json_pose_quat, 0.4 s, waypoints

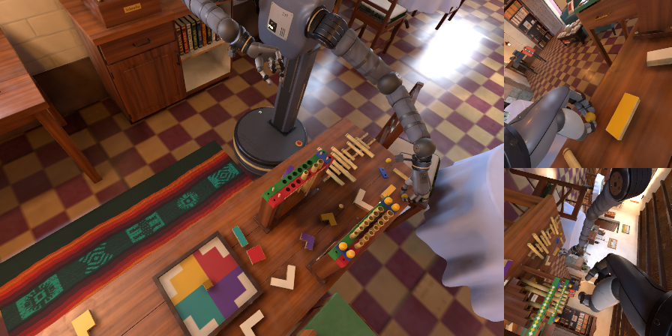R 427 262 1123, 31 84 -44, -93 35 2, 14, tips 15 27 124, 15 67 125, 6 43 74, -10 40 66, -21 39 60. L 174 850 775, 0 0 -100, -56 -83 0, 13, tips 15 -33 124, 24 -61 125, 6 -61 125, -10 -40 65, -21 -39 58. Base. Camera 1035 708 1730, -42 -34 -84, -72 69 8
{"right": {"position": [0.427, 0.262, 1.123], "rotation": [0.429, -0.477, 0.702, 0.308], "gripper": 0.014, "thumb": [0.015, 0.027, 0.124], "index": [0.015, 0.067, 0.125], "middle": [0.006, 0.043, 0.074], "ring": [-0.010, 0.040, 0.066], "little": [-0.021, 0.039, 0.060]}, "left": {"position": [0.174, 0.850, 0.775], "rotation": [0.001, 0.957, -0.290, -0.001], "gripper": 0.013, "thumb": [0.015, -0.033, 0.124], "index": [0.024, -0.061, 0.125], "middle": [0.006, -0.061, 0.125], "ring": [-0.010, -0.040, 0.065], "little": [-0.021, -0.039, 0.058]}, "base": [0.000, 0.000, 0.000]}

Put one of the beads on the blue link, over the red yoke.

{"right": {"thumb": [0.015, 0.026, 0.124], "middle": [0.006, 0.044, 0.074], "little": [-0.021, 0.039, 0.059]}, "left": {"position": [0.175, 0.850, 0.783], "gripper": 0.000, "thumb": [0.016, -0.043, 0.121], "index": [0.023, -0.056, 0.123], "middle": [0.006, -0.056, 0.123], "ring": [-0.010, -0.040, 0.060], "little": [-0.020, -0.039, 0.056]}}
